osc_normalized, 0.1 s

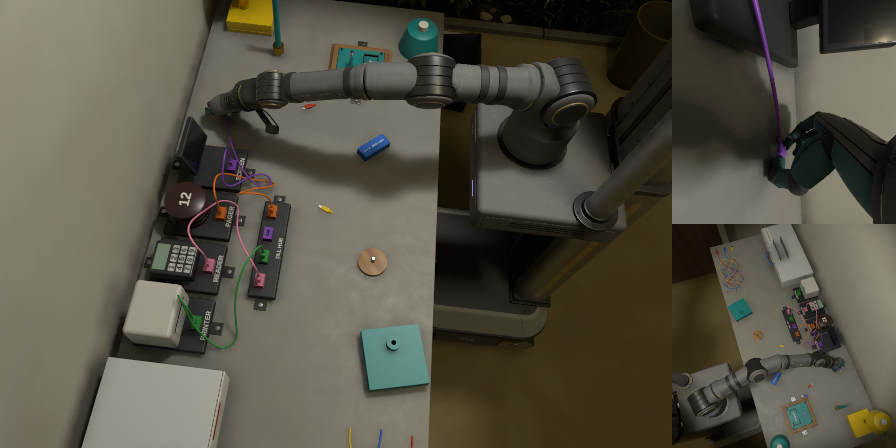R 740 -37 1, 17 -54 -82, 96 29 0, 4, tips 14 27 90, 15 51 91, 5 37 57. Base. Camera 439 741 1047, 1 -44 -90, -99 -11 4

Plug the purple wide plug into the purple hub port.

[0.000, 0.000, 0.000, 0.000, 0.000, 0.000, 1.00, 0.000, 0.000, 0.000, 0.000, 0.000, 0.000, 0.000, 0.000, 0.000, 0.000, 0.000, 0.000]
